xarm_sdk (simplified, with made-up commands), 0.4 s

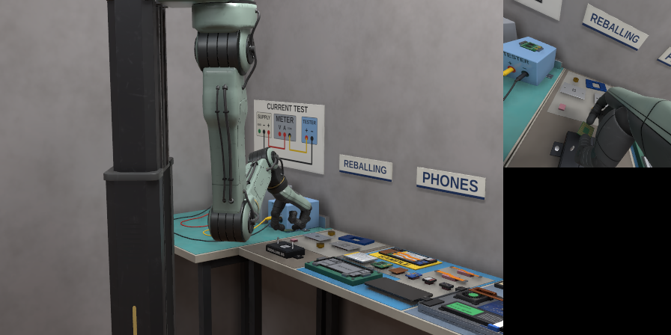R 238 456 57, -13 15 -98, 92 37 -7, 12, tips 23 33 130, 24 76 131, 8 54 78, -13 50 69. Base. Camera 185 -1596 578, -3 99 -16, 100 3 -1
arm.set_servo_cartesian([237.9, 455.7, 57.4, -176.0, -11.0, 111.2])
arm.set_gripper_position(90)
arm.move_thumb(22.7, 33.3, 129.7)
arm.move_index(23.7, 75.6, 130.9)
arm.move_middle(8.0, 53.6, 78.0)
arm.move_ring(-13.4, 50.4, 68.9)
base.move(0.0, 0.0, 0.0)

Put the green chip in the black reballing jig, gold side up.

arm.set_servo_cartesian([230.9, 431.1, 34.0, -178.9, -14.5, 126.7])
arm.set_gripper_position(0)
arm.move_thumb(22.3, 36.4, 127.8)
arm.move_index(24.4, 71.6, 129.1)
arm.move_middle(8.0, 53.1, 78.7)
arm.move_ring(-13.3, 50.1, 69.4)
